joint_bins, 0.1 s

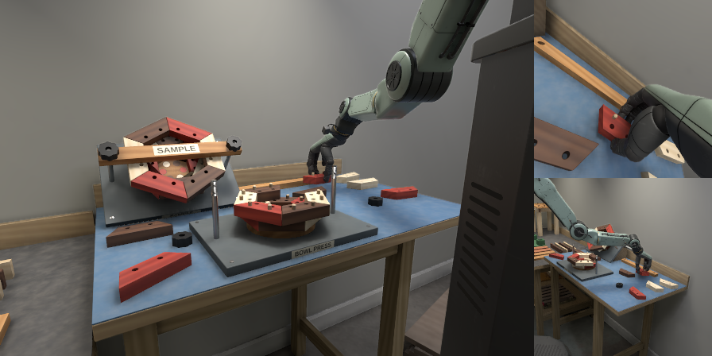R joints -15 30 55 18 -52 -31, 719 238 53, 0 0 -100, 78 62 0, 38, tips 20 27 148, 31 84 150, 9 84 150, -13 49 72. Torso joints 765. Base. Camera -355 251 281, 96 17 -22, 17 -99 -1

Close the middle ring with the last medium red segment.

125 120 145 119 122 143 52 128 128 128 128 128 128 128 128 128 128 128 128 128 128 128 128
